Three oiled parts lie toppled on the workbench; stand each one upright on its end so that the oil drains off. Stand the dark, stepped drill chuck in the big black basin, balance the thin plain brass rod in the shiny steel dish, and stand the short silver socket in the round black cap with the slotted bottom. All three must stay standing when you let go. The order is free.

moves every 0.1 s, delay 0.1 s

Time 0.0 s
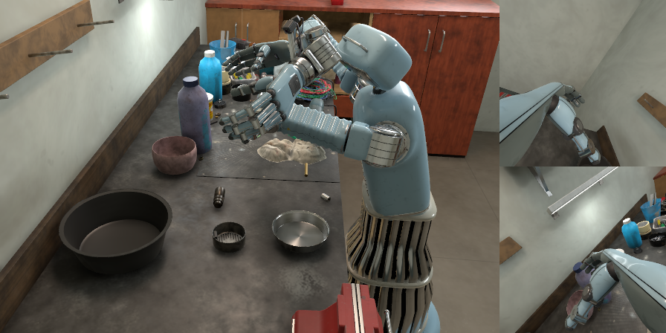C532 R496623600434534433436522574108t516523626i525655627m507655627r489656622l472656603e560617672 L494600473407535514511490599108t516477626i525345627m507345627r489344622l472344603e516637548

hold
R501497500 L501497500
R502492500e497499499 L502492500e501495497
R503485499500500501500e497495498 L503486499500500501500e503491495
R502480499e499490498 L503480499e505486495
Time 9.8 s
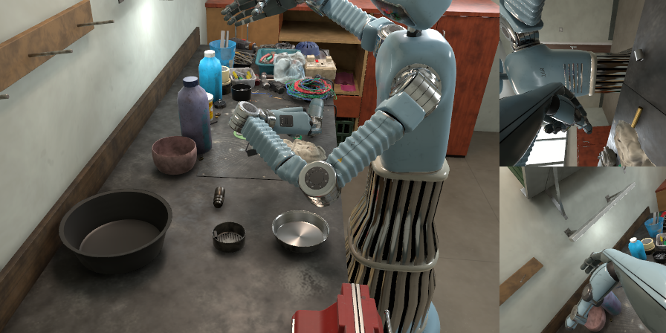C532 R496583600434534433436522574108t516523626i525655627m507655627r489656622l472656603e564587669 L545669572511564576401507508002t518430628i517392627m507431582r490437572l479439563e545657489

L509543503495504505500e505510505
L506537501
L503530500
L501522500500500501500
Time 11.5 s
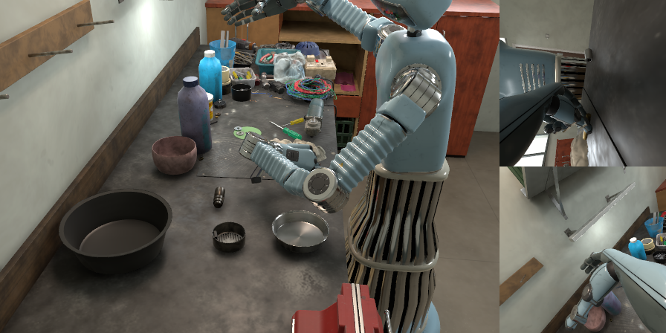C532 R496583600434534433436522573108t516523626i525655627m507655627r489656622l472656603e564587669 L549700573511571570401499516002t517431628i517392627m507431582r490437572l479439563e550665493

Lt499499500
L500502500499500499500t498499500
Li499500500
hold
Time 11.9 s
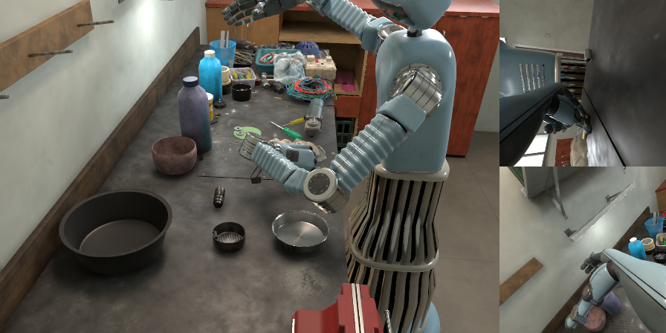C532 R496583600434534433436522573108t516523626i525655627m507655627r489656622l472656603e564587669 L549701573510571570401500515002t516430628i517392627m506431582r490437572l479439563e550665492

Lt499496498i500505500
Lt500495498
hold
Li501505500
Lt499496499
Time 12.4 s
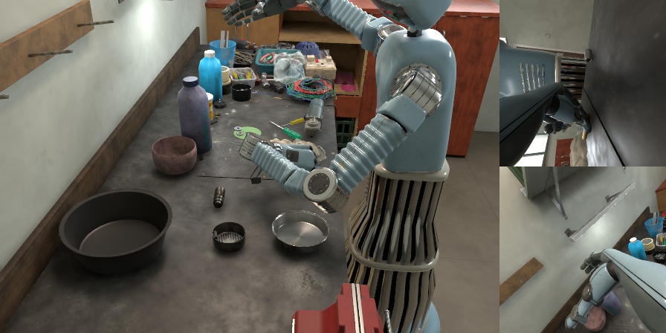C532 R496583600434534433436522573108t516523626i525655627m507655627r489656622l472656603e564587669 L549701573511571570401500515000t517428627i516393627m507430582r490437572l479439563e550665493

Lt499491499
Li499500500
Li499499500
Lt499497499
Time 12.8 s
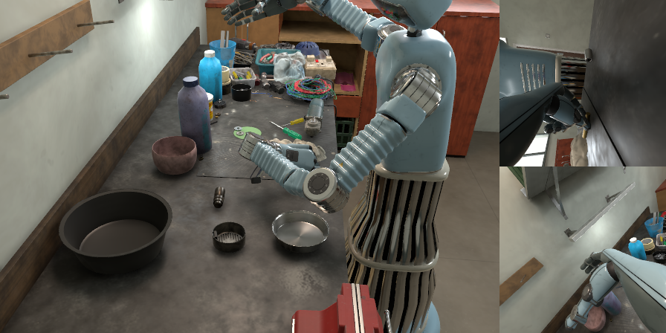C532 R496583600434534433436522573108t516523626i525655627m507655627r489656622l472656603e564587669 L549700573511571570401500515000t517423627i517395627m506431582r490437572l479439563e550665493

Lt499496499i500502500
Lt500494498i501505499m501501497r500500498l501500498
Lt500493498i501506499m501501496r500500496l501500496
Lm501501496
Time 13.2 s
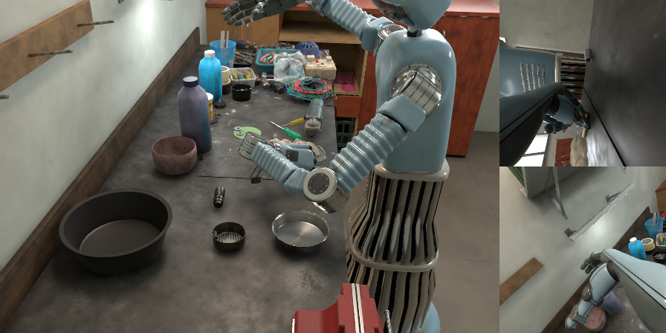C532 R496583600434534433436522573108t516523626i525655627m507655627r489656622l472656603e564587669 L549700573510571570401499515000t517422627i517394627m506430581r490437571l479439562e550665493

Lm501501496r500500496l501500496
Lt500494498i500503500r500500496l501500497
Lm500501496r500500496l501500497
Lt499494498i500503500r500500496l501500497
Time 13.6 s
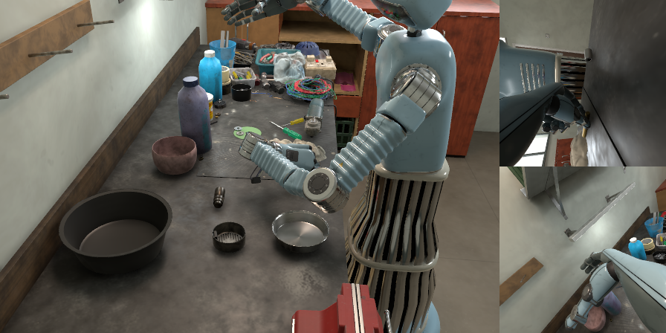C532 R496583600434534433436522573108t516523626i525655627m507655627r489656622l472656603e564587669 L549701573510571570401499515000t517421626i517397627m507429580r491438566l479439557e550665493

L502502495500498500500r500500496l500500497
L502502490500495500500m501501496l500500497
L502502487499492500500r499499497l500499497
L501502487499489499500i500504499
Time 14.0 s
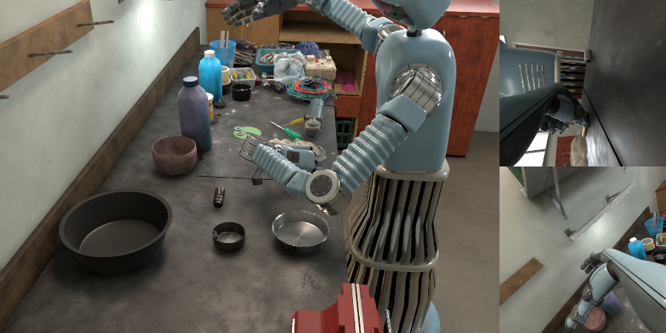C532 R496583600434534433436522573108t516523626i525655627m507655627r489656622l472656603e564587669 L549701571508570571401499512000t517419626i517397627m506428580r491438561l479439554e552665490

L501502487499488499500r499498498
L501502487499488500500
L501502487500490500500
L501501487500492500500
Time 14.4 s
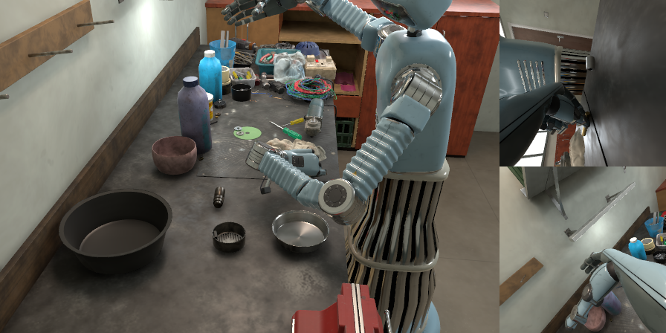C532 R496583600434534432436522573108t516523626i525655627m507655627r489656622l472656603e564587669 L549701566496571570400500495000t517419626i517397627m507428580r490437559l478437552e559666480

L500501486499495500500
L500502487
L500501492500499500500
hold
